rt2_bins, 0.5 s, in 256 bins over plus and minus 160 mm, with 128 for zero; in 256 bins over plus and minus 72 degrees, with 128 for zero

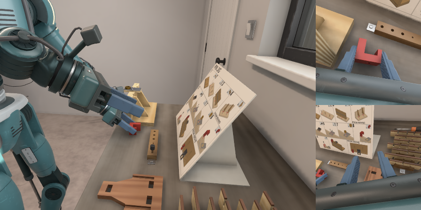R 478 -270 1084, 81 29 -51, 34 -94 1, 39. L 456 50 863, 77 3 -64, 4 -100 0, 48. Base. Camera 504 -650 1240, 6 93 -37, 100 -5 5

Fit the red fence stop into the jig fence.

0 128 128 128 128 128 128 164 111 121 182 128 128 128 166 128 128 128
